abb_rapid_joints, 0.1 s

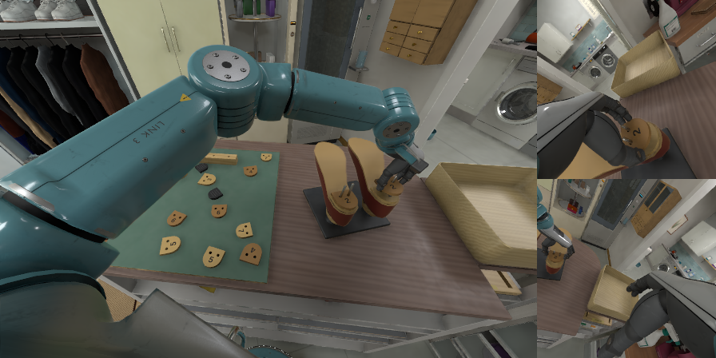R joints 144 75 -95 108 94 -94 34, 420 -379 403, 0 0 -100, 100 0 0, 96, tips 15 -12 123, 21 106 124, 4 106 125. L joints 108 0 -110 66 90 -44 32, 583 -89 159, 0 0 -100, -78 63 0, 52, tips 14 -12 124, 24 -77 125, 6 -81 125. Torso joints 333. Base. Head 27 45. Camera 132 37 512, 64 32 -70, 45 -89 0
T_ROB_R: MoveAbsJ [143.6,74.6,-94.6,108.1,94.4,-94.5,33.7], vmax, fine, tool0;
T_ROB_R: g_MoveTo 96.0;
T_ROB_R: Set_thumb [15.0,-12.0,123.1];
T_ROB_R: Set_index [21.2,105.6,124.3];
T_ROB_R: Set_middle [4.0,106.3,125.3];
T_ROB_L: MoveAbsJ [107.9,0.3,-109.5,65.6,90.3,-44.5,31.6], vmax, fine, tool0;
T_ROB_L: g_MoveTo 52.4;
T_ROB_L: Set_thumb [14.4,-11.6,124.4];
T_ROB_L: Set_index [23.6,-77.0,125.1];
T_ROB_L: Set_middle [6.4,-80.9,125.1];
Set_torso [332.9];
Set_base [0.0,0.0,0.0];
Set_head [26.6,44.6];

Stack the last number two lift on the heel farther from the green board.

T_ROB_R: MoveAbsJ [143.7,74.5,-94.5,108.1,94.5,-94.6,33.7], vmax, fine, tool0;
T_ROB_L: MoveAbsJ [106.3,-0.1,-110.8,65.5,88.2,-43.0,33.7], vmax, fine, tool0;
T_ROB_L: g_MoveTo 37.8;
T_ROB_L: Set_thumb [14.3,-22.6,123.5];
T_ROB_L: Set_index [23.3,-72.1,124.4];
T_ROB_L: Set_middle [6.3,-74.7,124.2];
Set_head [26.4,44.5];
